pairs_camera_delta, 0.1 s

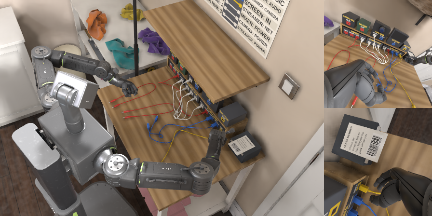R 278 141 1591, 1 -42 91, 20 89 41, 21, tips 13 23 105, 20 57 106, 5 56 105, -8 35 51, -19 34 46. L -147 -56 1572, 42 90 -10, -65 22 -73, 10, tips 15 -23 91, 15 -55 91, 6 -37 63, -8 -34 55, -18 -33 50. Base. Camera 1395, 4 -62 -78

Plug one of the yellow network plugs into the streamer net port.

R: position x=-6 y=-1 z=-10 rotation rx=+0.0 ry=-0.4 rz=+0.0 grip=-1 thumb thumb_x=+0 thumb_y=+0 thumb_z=+0 index index_x=+0 index_y=+0 index_z=+0 middle middle_x=+0 middle_y=+1 middle_z=+1 ring ring_x=+0 ring_y=+0 ring_z=+2 little little_x=+0 little_y=+0 little_z=+1 | L: position x=+0 y=+0 z=+1 rotation rx=+0.0 ry=-0.1 rz=+0.0 grip=+1 thumb thumb_x=+0 thumb_y=+1 thumb_z=+0 index index_x=+0 index_y=-1 index_z=+0 middle middle_x=+0 middle_y=+0 middle_z=-1 ring ring_x=+0 ring_y=+0 ring_z=+0 little little_x=+0 little_y=+0 little_z=+0 | base forward=+0 left=+0 turn_left=+0.0
